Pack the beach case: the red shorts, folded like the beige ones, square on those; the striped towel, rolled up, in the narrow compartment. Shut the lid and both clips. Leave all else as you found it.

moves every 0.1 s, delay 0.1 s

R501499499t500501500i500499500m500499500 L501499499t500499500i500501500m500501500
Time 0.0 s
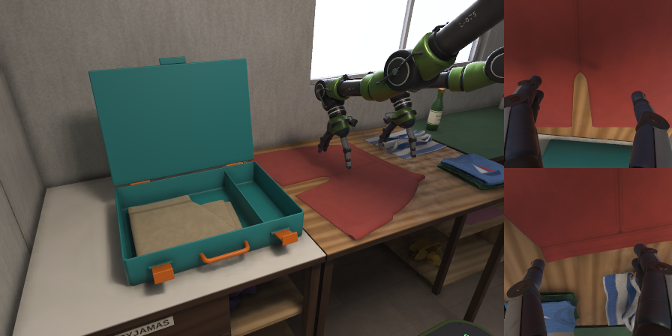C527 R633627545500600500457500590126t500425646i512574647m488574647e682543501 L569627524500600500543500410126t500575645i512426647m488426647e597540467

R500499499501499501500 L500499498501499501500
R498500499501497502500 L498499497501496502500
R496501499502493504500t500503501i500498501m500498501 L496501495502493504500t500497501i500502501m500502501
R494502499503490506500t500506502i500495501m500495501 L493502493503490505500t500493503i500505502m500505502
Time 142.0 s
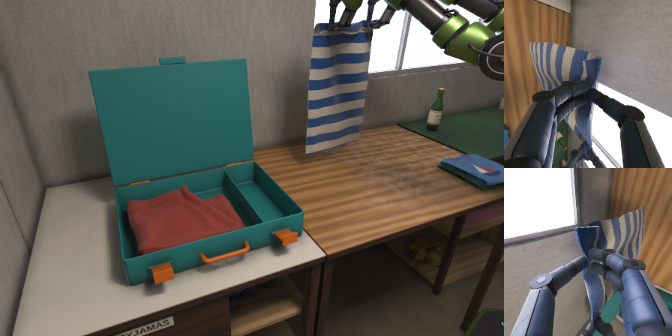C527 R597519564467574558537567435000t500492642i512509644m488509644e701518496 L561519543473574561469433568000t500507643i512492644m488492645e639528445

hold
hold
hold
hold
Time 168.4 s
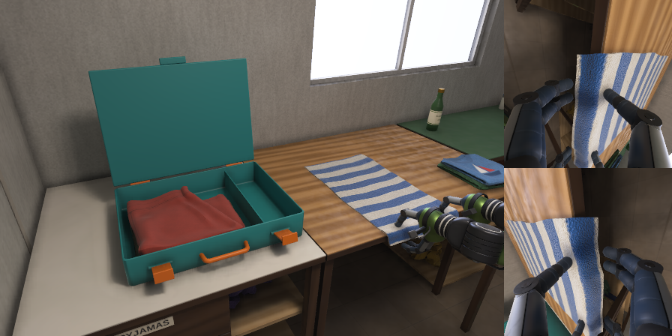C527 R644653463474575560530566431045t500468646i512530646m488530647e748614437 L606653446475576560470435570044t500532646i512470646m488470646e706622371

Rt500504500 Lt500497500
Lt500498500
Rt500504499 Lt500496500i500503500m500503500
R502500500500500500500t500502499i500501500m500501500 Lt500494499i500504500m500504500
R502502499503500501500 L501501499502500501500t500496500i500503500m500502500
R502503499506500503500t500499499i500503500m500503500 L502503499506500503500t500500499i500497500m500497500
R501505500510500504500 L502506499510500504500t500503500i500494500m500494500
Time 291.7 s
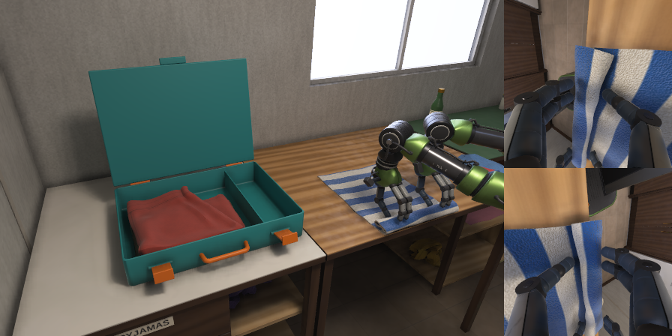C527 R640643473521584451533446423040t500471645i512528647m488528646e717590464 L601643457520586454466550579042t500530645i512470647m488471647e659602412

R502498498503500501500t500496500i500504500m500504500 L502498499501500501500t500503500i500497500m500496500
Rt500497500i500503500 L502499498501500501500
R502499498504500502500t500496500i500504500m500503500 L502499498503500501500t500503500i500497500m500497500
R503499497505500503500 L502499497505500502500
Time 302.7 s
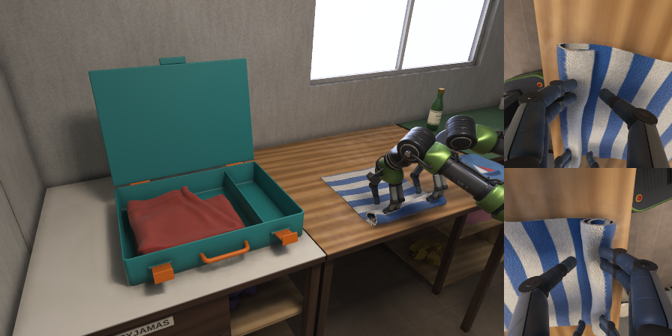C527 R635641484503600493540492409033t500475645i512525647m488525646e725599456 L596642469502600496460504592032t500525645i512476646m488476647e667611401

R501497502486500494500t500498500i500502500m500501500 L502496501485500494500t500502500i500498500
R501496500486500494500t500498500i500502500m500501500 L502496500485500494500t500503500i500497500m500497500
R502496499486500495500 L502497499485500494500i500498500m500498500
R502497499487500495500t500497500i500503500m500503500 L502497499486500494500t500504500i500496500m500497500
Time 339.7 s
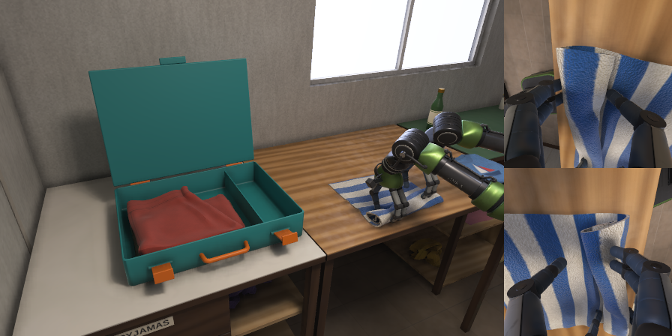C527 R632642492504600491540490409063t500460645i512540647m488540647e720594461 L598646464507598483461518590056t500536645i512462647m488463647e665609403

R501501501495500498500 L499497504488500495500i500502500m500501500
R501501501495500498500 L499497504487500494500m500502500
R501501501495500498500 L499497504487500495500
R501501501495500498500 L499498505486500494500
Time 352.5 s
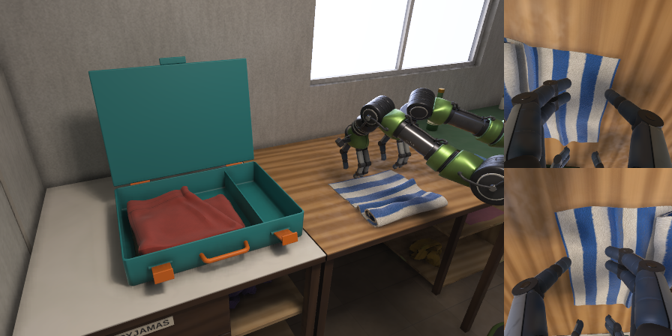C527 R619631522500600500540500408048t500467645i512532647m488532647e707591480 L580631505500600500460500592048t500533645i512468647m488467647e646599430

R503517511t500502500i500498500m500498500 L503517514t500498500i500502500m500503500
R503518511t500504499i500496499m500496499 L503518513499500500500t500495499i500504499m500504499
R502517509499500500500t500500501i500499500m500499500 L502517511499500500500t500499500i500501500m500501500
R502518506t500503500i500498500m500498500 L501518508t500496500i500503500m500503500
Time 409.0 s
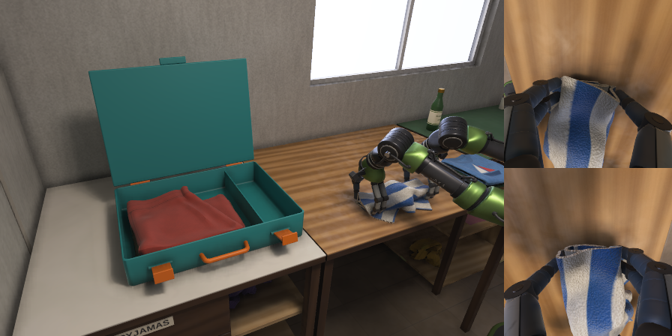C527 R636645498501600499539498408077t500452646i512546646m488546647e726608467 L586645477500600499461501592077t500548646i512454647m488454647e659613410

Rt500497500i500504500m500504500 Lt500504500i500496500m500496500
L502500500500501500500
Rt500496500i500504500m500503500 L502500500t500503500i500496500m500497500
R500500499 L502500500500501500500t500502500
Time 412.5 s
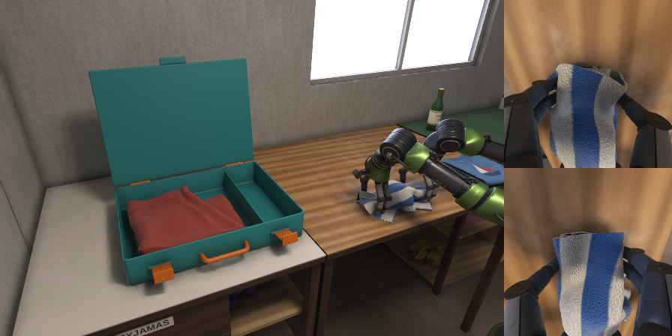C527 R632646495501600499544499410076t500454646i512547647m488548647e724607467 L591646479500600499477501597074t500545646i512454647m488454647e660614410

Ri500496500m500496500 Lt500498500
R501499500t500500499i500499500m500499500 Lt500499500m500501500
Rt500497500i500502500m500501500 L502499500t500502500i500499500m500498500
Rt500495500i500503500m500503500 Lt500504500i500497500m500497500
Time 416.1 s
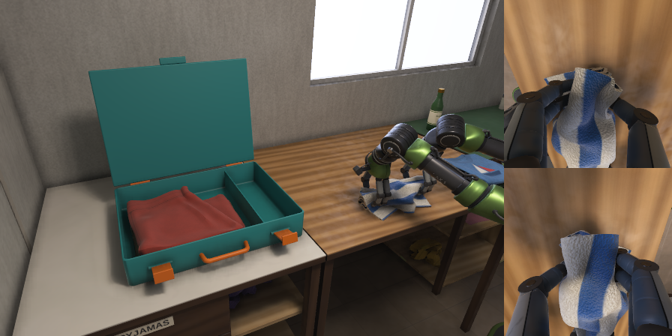C527 R632643496501600498544498410032t500475645i512525646m488524646e723607467 L591643479501600498474502597031t500524644i512476646m488476646e660613411

R501496500 L501496500
R502496500t500505499i500496499m500496499 L502496499499499500500t500496499i500504499m500504499
R502496500499500500500t500505499i500496499m500496499 L502496499
Rm500496499 Lt500496499i500504500m500504500
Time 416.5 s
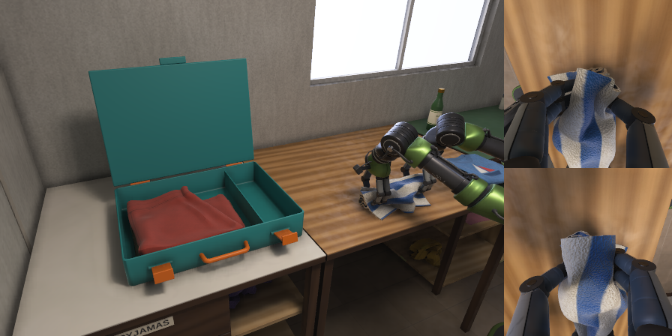C527 R632642496501600498543498410027t500478644i512522646m488522646e722606467 L591642479501600498473502596026t500521645i512478646m488478646e659613412

R501497501t500504499 L501497500500499501500i500504500m500504500
R501498500500501500500i500497500m500497500 Lt500496499
R501498500 L501498500t500497499
Rt500502500i500498500 Lt500498500i500502500m500502500
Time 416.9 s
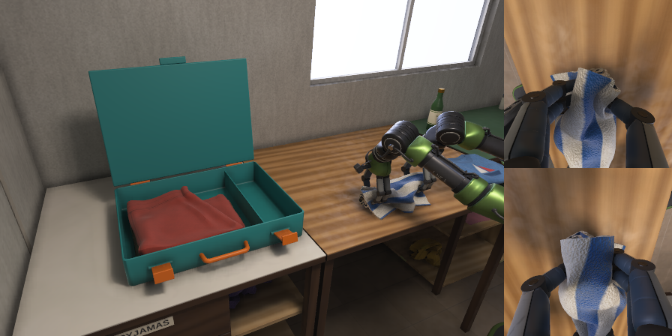C527 R632641496501600498543497410023t500480644i512520646m488520646e722606467 L591641479500600498472503596023t500520644i512480646m488480646e659613412

Rt500501500i500499500m500499500 Lt500499500i500501500m500501500
Rt500504499i500497499m500497499 Lt500496499i500503499m500503499
Rt500505499i500496499m500496499 Lt500495499i500505499m500505499
hold
Lt500495499
Rt500504499i500496499m500496499 Lm500504499
Lt500495499i500505499
Lm500505499
Lt500495499
hold
Lt500494498
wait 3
R502499500 L500499499
R503499500 L499498499500499500500
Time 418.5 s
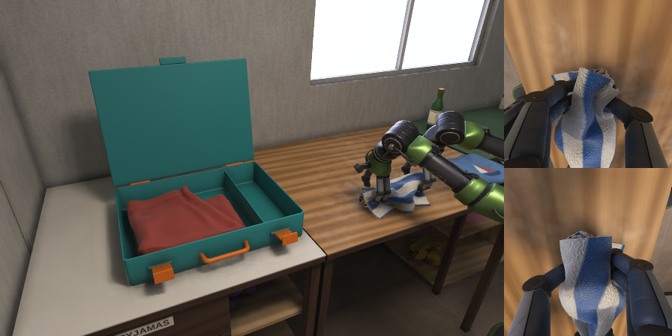C527 R632641496501600498542497409021t500481645i512519646m488519646e722606467 L591641479500600498472502596020t500519645i512482647m488482647e659613412

R505498501 L498498498500497500500
R506497501 L497497497500496500500
R506495501500501500500 L496496496500495500500
R506494500 L495493495500495500500
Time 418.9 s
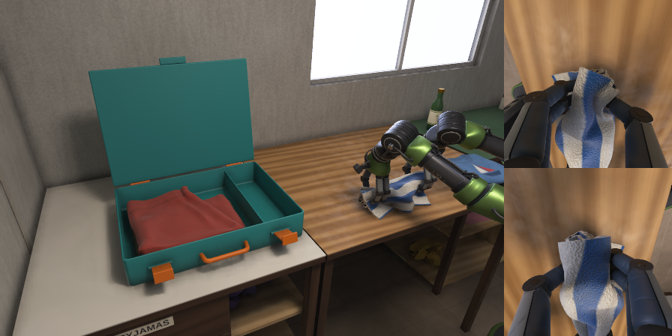C527 R633641496501600498542497409021t500481645i512519646m488519646e723607467 L590641478501600497469503595020t500519645i512482647m488482647e659613412

R506492500 L496492495500495500500
R506491499500501500500 L497490496500496500500
R505490499 L499490497
R504490499500501500500 L500489497500498500500
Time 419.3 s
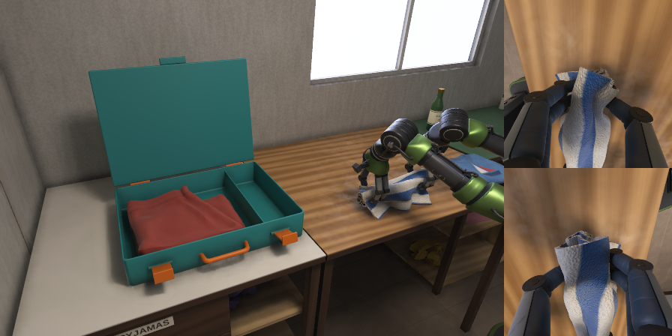C527 R635639496501600498541497409021t500481645i512519646m488519646e723607467 L588639477501600498464503593020t500518645i512482647m488482647e658613412

R504490500 L500489497
R503489500500501500500 L500489498
R503489500 L500489498500499501500
R503489499 L500488498
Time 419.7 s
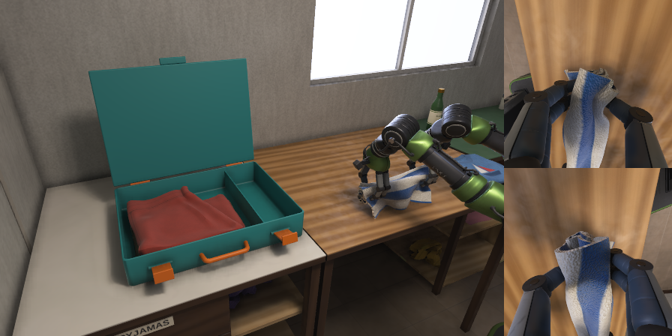C527 R635635496501600498541497409021t500481645i512519646m488519646e723607467 L588635476501600498462503593019t500518645i512482647m488482647e657612412

R503489499 L501488498500499500500
R503489499 L501488498500499500500
R503490500 L500490498
R503492500 L500491499
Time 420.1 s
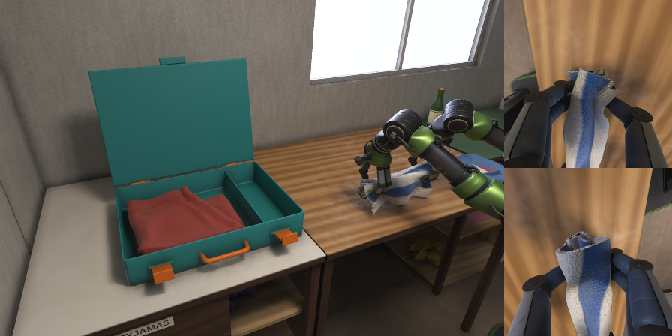C527 R636632496501600497540497408021t500481645i512519646m488519646e722606467 L588632475501600498461502592019t500518645i512482647m488482647e657612412

R502493500500501500500 L500493499
R502495500 L501494499
hold
hold
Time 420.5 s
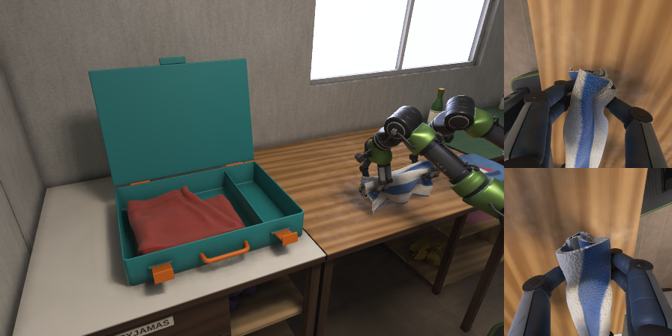C527 R636629495501600497540497408021t500481645i512519646m488519646e721606467 L588630475501600498461503592019t500518644i512482647m488482647e656611413

hold
hold
hold
hold
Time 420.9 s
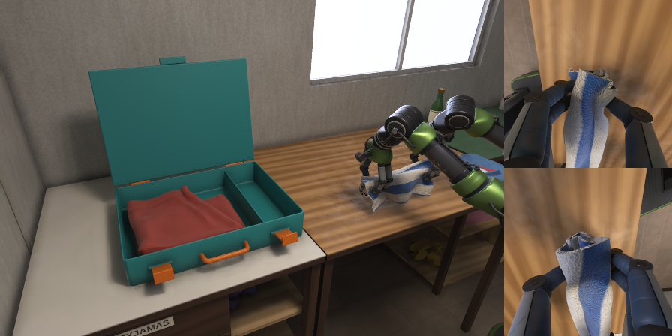C527 R636629495501600497539497408021t500481645i512519646m488519646e721606467 L588629475501600498461503592019t500518644i512482647m488482647e656611413

hold
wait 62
R503499500499500499500 L500499499498500500500
R503499498497501499500 L500499499497501499500
R504499497495502498500 L501499498494502498500
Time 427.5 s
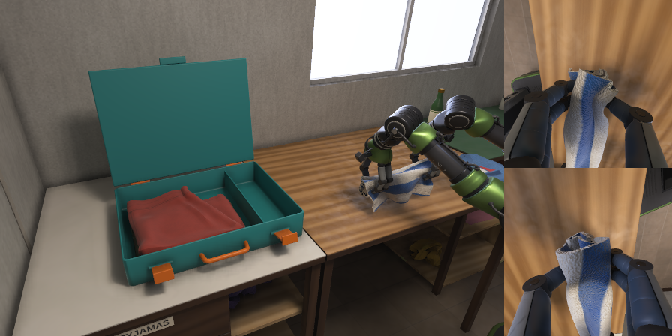C527 R636629495501600497540497408021t500481645i512519646m488519646e721606467 L588629475501600497461503592019t500518644i512482647m488482647e656611413

R504500495493503497500 L501499498493502498500
R504501493490503496500 L501500498490503497500
R505502492488504496500 L502501497489504496500
R505502491488504495500t500505499m500496499 L501502498488505496500i500505498
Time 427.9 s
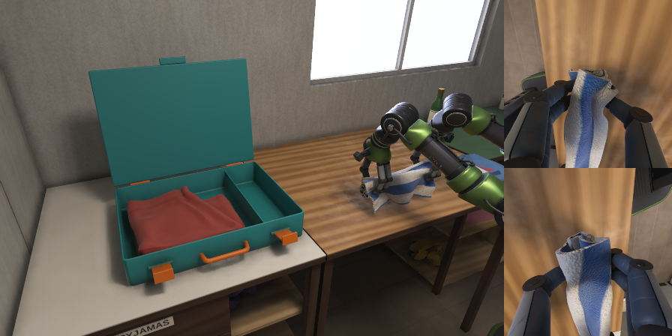C527 R637629493504599489537489408021t500481645i512519646m488519646e720604468 L588629474504599489463511592019t500518644i512482647m488482647e654610416

R505503491487505495500 L501502499487504496500
R505503491487505495500 L501502500487505496500
R505503492487505496500i500496499m500495499 L501502500487505496500
R505504492487505497500 L501503501487505496500
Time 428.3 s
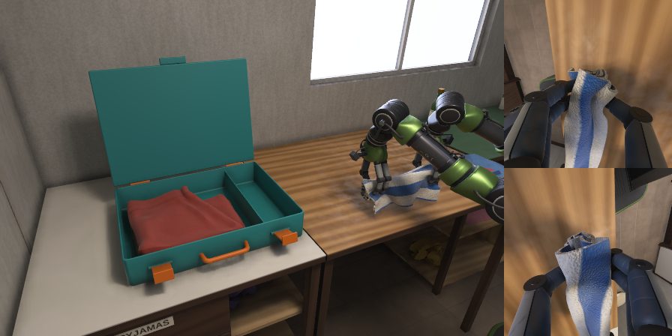C527 R638631490509596474531473409020t500482644i512519646m488519646e718602471 L589631474508596474469527591018t500517644i512482646m488482647e650606420

R506506492487505497500 L501505502487505497500
R506507492486505497500 L502506502487505497500
R506507493486505496500t500504499 L502507502487505497500
R504507494487505496500 L501507502487505497500
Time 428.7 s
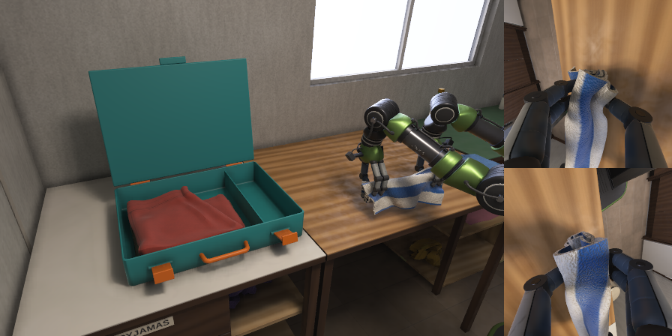C527 R639632486511591459524458413019t500482644i512519646m488519646e717602473 L589632474511591459476542588018t500517644i512482646m488482647e648602426

R504507495487505496500 L501507503487505497500
R503508497487505497500 L501507503487504497500
R502508499486505497500 L501507503487504498500
R502509500486504498500 L501508505487504498500
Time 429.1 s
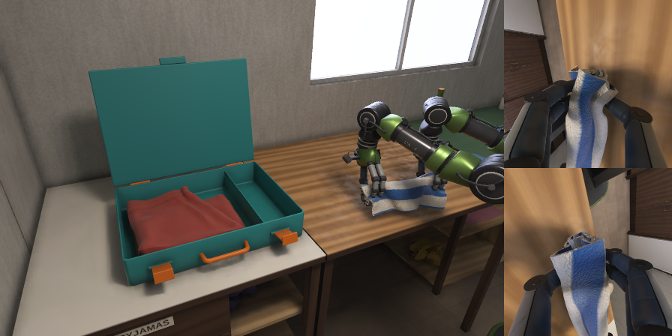C527 R640635484512583445517444419019t500483644i512519646m488519646e717601476 L589635474512582445483557581018t500517644i512482646m488482647e645597431

R502509501486504498500i500496499 L500508507487504498500
R502510501486503498500 L499509508487503498500
R501510502487503498500 L499509508487503498500
R501509503489502498500m500495499 L499508507489502499500
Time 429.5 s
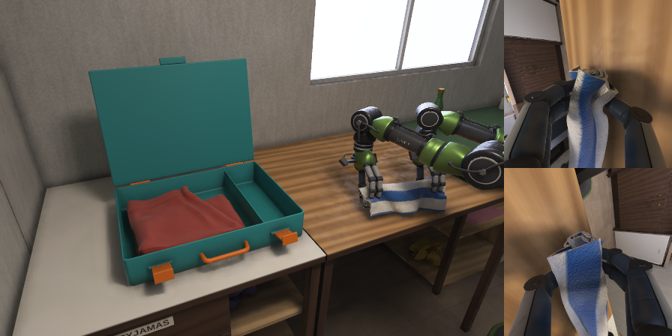C527 R640638484511572432512431429019t500483644i512518646m488519646e716599480 L588638476511572431489569571018t500517644i512482646m488482647e643591438

R500508505492501499500 L499507506492501499500
R500506505494501499500t500504499i500496499 L499505504495500500500
R500504505496500500500 L500503503497500500500
Ri500495499m500495498
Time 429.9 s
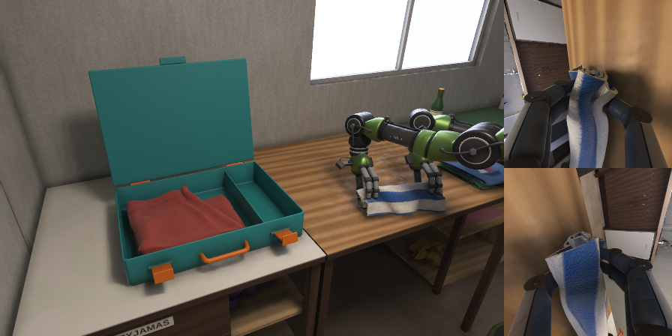C527 R639641485511564424509423437018t500483644i512518646m488519647e715597483 L588641478511563423491577563018t500517644i512482646m488482647e640581445

R501501501499500500500m500494498
Rt500504499 L501499499
R502500500
hold
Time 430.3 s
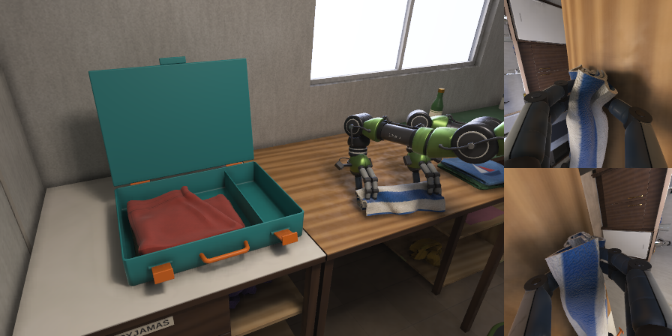C527 R639642486512562423509422438018t500483644i512518647m488518647e714596484 L587642479511562423491578562018t500517644i512482646m488482647e639579446

Rt500506498i500494498m500493498 Lt500495499i500506498m500506498
Rt500508497i500492497m500491497 Lt500492498i500508498m500508498
Lm500508497
R502500500501500500500t500507498i500493498 L501498499501500500500m500508497
R502500500502500500500i500494498m500493497 L501499499502500500500
R501500500503500501500t500504499i500496499m500495498 L501499499503500501500t500496499i500506498m500505498
R501499501503500501500t500498501i500501500m500500499 L501499500503500501500t500503500i500500499m500499499
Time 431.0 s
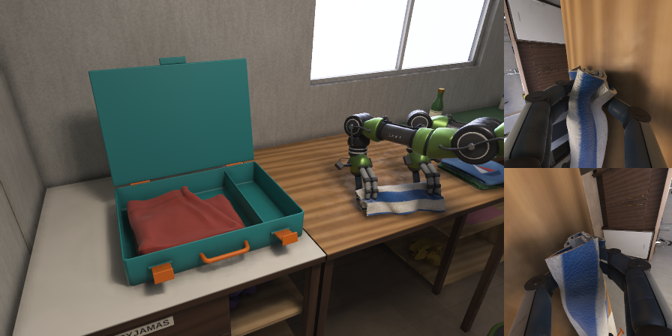C527 R639642486512563423509422438016t500484644i512517646m488518647e714596484 L587642479511563423491577563016t500516644i512482647m488483646e639580446

R502499501503500501500t500494501i500504500m500503500 L501499500503500501500t500507501i500496500m500496500
R502500501504500500500t500493501i500505500m500504500 L501499501503500500500t500506501i500496500m500496500
R502500501505500500500t500493501i500506500m500505500 L502500501504500500500t500507501i500494500m500494500
R501499501506500501500t500494500i500505500m500505500 L502500501506500501500t500507501i500495500m500494500
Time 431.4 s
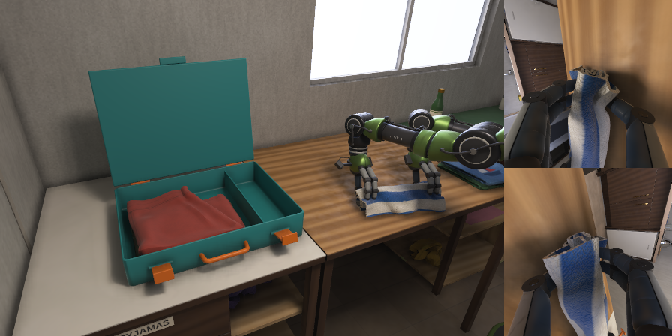C527 R639642487511566426510425435026t500478645i512521647m488521647e715597483 L587642479511566426490575565026t500522645i512479647m488479647e640582444

R500499502507500501500t500494500i500504500m500504500 L501499501508500502500t500507500i500496500
R500500502509500502500t500494500i500503500m500503500 L501499502509500502500i500496500m500496500
R501500503510500502500t500497500i500503500m500503500 L501499502510500501500t500502500m500497500
R501500503510500502500t500498500i500504500m500504500 L501500503510500501500t500502500i500496500m500496500
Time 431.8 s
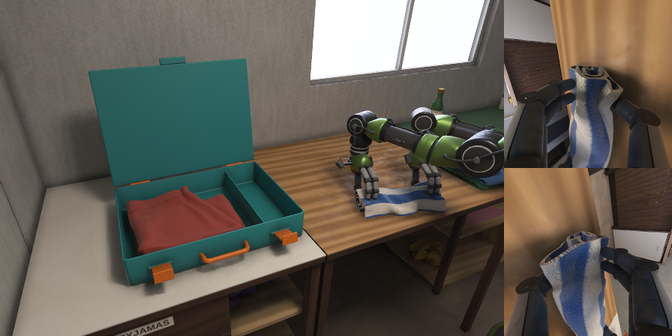C527 R639643488510572432510431428039t500470646i512526647m488526647e715598481 L587642480510572432489569572039t500530646i512473647m488473647e642587441

R501499503510500501500 L501500503510500501500
R500499503510500501500t500497500i500504500m500504500 L501499503510500502500t500503500i500496500m500496500
R501499503509500501500i500504500m500504500 L501499503509500502500t500503500
R501499504509500502500t500497500i500504500m500504500 L501498503509500501500t500503500i500496500m500496500
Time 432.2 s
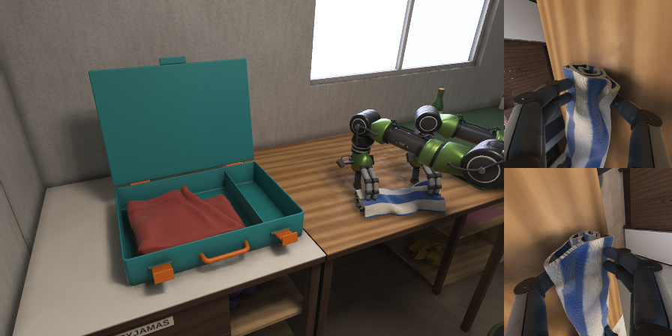C527 R639643489509580441512440421045t500468646i512530647m488530647e717600479 L587643482508580441488559580046t500532646i512469647m488469647e643592437

R501499504509500502500t500497500i500504500m500504500 L501498503509500501500t500503500i500496500m500496500
R500499503509500501500t500497500i500504500m500504500 L501499503509500501500t500503500i500496500
R500499503509500501500t500496500i500504500m500504500 L501499503509500501500t500504500i500496500m500496500
R501499503509500501500t500496500 L501499503508500501500t500504500i500496500
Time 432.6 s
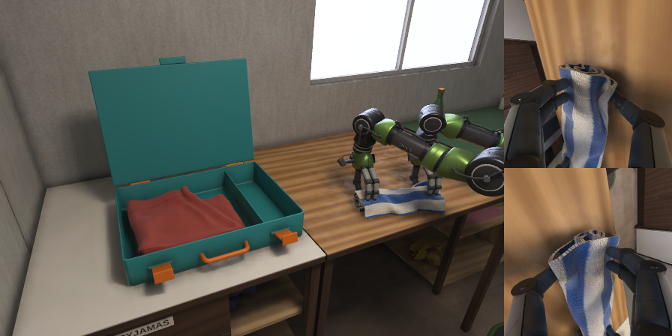C527 R638643491507586450513450414054t500464646i512535647m488535647e718601477 L587643483507587450488550586053t500536646i512465647m488465647e645595434

R501499503507500501500t500496500i500504500m500504500 L501499503507500501500t500504500i500496500m500496500
R501499503506500501500t500496500i500504500m500504500 L501499503506500501500t500504500i500496500m500496500
R501499503504500501500t500496500i500505500m500505500 L500498503505500501500t500504500i500496500m500495500
R501499503504500501500t500496500 L501498503504500501500t500504500i500496500
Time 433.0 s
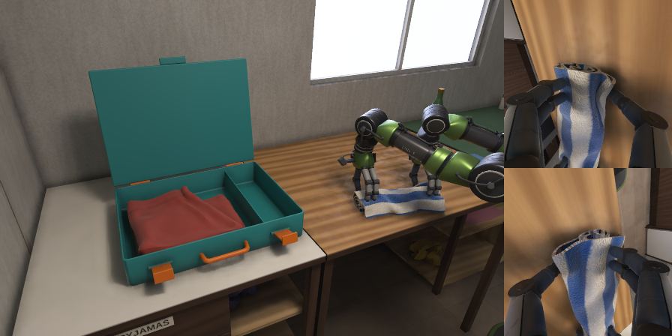C527 R638643492506591458513458410062t500460646i512539647m488539647e718602475 L587643485506591459487542590062t500540646i512461647m488461647e646598431

R501498503504500501500t500496500i500504500m500504500 L501498503503500501500t500504500i500496500m500496500
R501498503504500501500t500496500i500504500m500504500 L501497503503500501500t500504500i500496500m500496500
R501497503504500501500t500496500i500504500m500505500 L501497503504500501500t500504500i500496500m500495500
R501497502504500500500t500496500i500504500 L501497502504500500500t500504500i500496500m500496500
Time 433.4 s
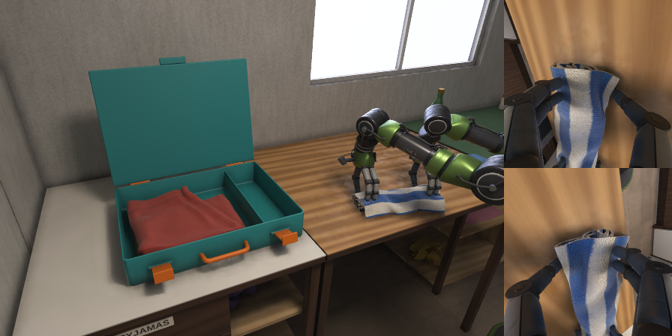C527 R638643493505593463513463408073t500454646i512544647m488544647e719603474 L586642486505593463487537592073t500546646i512456647m488456647e647599430

R501497502504500500500t500496500i500504500m500504500 L501497502504500500500t500504500i500496500m500496500
R501497501504500500500t500496500i500504500m500504500 L501496501504500500500t500504500i500496500m500496500
R501496501504500501500t500496500i500505500m500504500 L501496501504500501500t500504500i500495500m500496500
R501495500505500501500t500496500i500505500m500504500 L501495500505500501500t500504500m500496500
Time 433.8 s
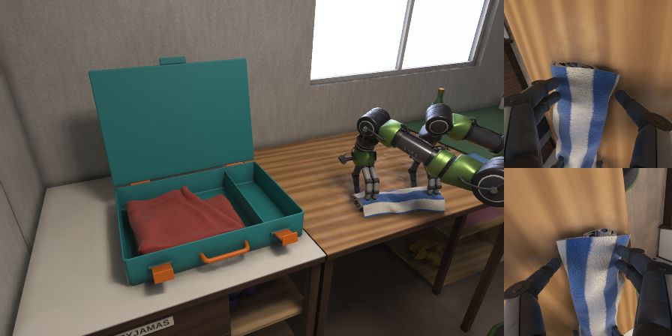C527 R638642494505594467513467407081t500450646i512548647m488549647e719603473 L586642487505594467487533593081t500550646i512452647m488451647e647600429

R501490499507500501500t500496500i500504500m500504500 L502490499507500501500t500504500i500496500m500496500
R501485498509500501500t500495500i500504500m500505500 L501484497509500502500t500504500i500496500m500495500
R502480497510500502500i500503500 L502479496510500502500t500504500i500496500
R502478496510500502500t500497500i500503500m500503500 L502478496510500501500t500503500i500496500m500496500
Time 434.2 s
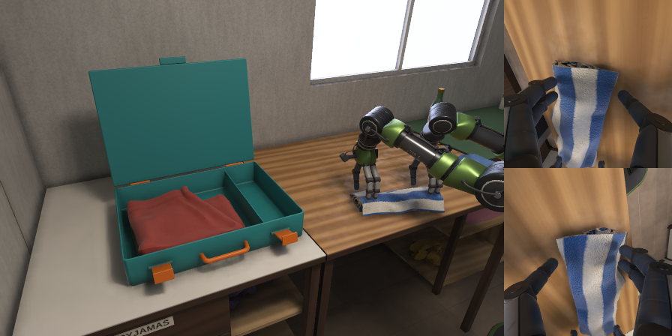C527 R638639494504597475514475404091t500445646i512554647m488553647e719604472 L586639487503597475486525596091t500555646i512447647m488447647e648602426

R502477496510500501500 L502477496510500501500t500502500m500498500
R502478495509500501500t500498500i500502500m500502500 L502478495509500501500t500502500m500498500
R502480495508500501500 L502480495508500501500
R502483495507500501500 L502483495507500501500
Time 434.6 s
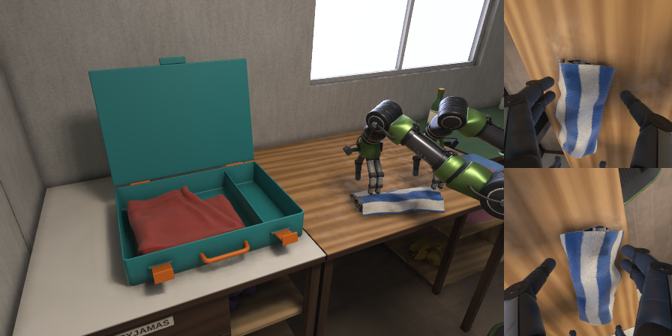C527 R638632493502599487514487402097t500442646i512556647m488556647e719604468 L586632486502599487486513598097t500558646i512443647m488443647e649604422

R502487496505500501500 L502486496505500501500
R502490497504500501500 L502490496504500501500
R502494498
L501497499
